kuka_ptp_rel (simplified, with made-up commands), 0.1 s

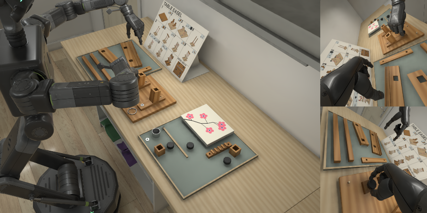R joints 96 19 -111 108 62 -39 42, 400 71 929, 1 0 -100, 47 88 0, 11, tips 5 28 124, 26 64 125, 7 45 70, -10 41 62, -22 41 56. L joints 68 62 -56 83 103 -74 -45, 505 343 1013, 0 0 -100, -50 87 0, 56, tips 15 2 124, 15 -95 125, 6 -44 74, -10 -40 66, -22 -39 60. Torso joints 328. Base. Camera 237 -1059 1887, 20 68 -70, 96 -28 0

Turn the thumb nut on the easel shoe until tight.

R: PTP_REL {A1 -0.03, A2 0.00, A3 0.00, A4 0.01, A5 -0.06, A6 0.00, A7 0.03}
R: GRIP(0.0)
R: SET_thumb({thumb_x 1.7, thumb_y 0.2, thumb_z -0.1})
R: SET_index({index_x -1.8, index_y 0.4, index_z 0.4})
L: PTP_REL {A1 -0.01, A2 0.04, A3 0.01, A4 0.07, A5 0.00, A6 0.01, A7 0.03}
L: GRIP(56.0)
